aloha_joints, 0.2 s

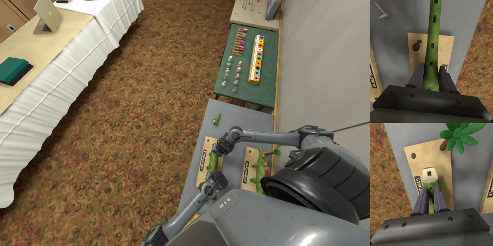R joints -13 55 -37 115 -53 -52 -27, 191 -282 137, 0 0 -100, -75 -67 0, 18. L joints 0 -1 -84 82 -8 -84 36, 74 -148 115, -1 0 -100, 82 58 -1, 37. Torso joints 707. Base. Camera 207 -32 996, 30 -20 -93, -56 -83 0
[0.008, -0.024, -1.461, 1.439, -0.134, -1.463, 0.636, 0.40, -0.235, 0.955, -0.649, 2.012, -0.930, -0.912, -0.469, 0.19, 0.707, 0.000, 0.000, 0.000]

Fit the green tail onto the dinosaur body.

[0.001, -0.024, -1.452, 1.440, -0.138, -1.469, 0.631, 0.50, -0.239, 0.951, -0.658, 2.003, -0.903, -0.916, -0.491, 0.19, 0.707, 0.000, 0.000, 0.000]
